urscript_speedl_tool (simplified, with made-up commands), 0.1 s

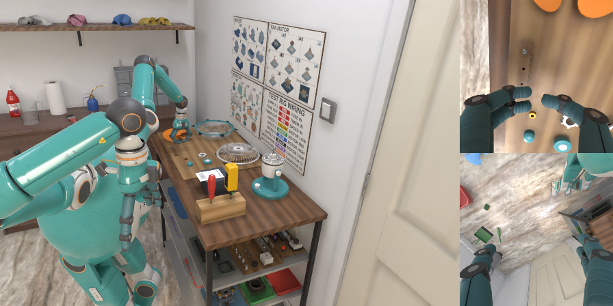R -177 442 554, 2 100 0, 15 0 99, 126, tips 0 -75 146, 12 74 147, -12 74 147. L -246 752 1626, -3 100 -2, 88 4 48, 13, tips 0 16 130, 12 -14 131, -12 -14 131. Base. Camera 821, 1 44 90, 100 -3 0

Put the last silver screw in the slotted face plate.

right: speedl(in_tool([0.000, 0.000, 0.000, 0.00, 0.00, 0.00]), a=5)
right: rq_move(0)
right: set_thumb([0.000, 0.000, 0.000])
right: set_index([0.000, 0.000, 0.000])
right: set_middle([0.000, 0.000, 0.000])
left: speedl(in_tool([0.173, -0.073, 0.065, 0.07, 0.01, 0.19]), a=5)
left: rq_move(229)
left: set_thumb([0.000, 0.000, 0.000])
left: set_index([0.000, 0.000, 0.000])
left: set_middle([0.000, 0.000, 0.000])
set_base([0.000, 0.000, 0.00])
